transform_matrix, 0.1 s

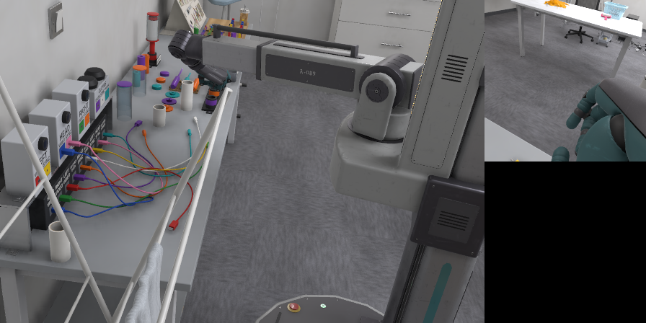R 607 -314 182, 17 -45 -88, -94 -35 0, 10, tips 17 28 104, 17 68 106, 7 36 87, -8 31 78, -18 32 70. Base. Camera 51 1366 874, 22 -85 -48, -95 -30 10
matrix: 0.308 -0.937 0.166 0.607 -0.824 -0.350 -0.445 -0.314 0.475 0.000 -0.880 0.182; gripper: 0.010; thumb: 0.017 0.028 0.104; index: 0.017 0.068 0.106; middle: 0.007 0.036 0.087; ring: -0.008 0.031 0.078; little: -0.018 0.032 0.070
base: 0.000 0.000 0.000

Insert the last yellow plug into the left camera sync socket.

matrix: 0.226 -0.966 0.126 0.601 -0.837 -0.258 -0.482 -0.351 0.498 0.004 -0.867 0.157; thumb: 0.018 0.027 0.104; index: 0.017 0.069 0.106; ring: -0.008 0.030 0.077
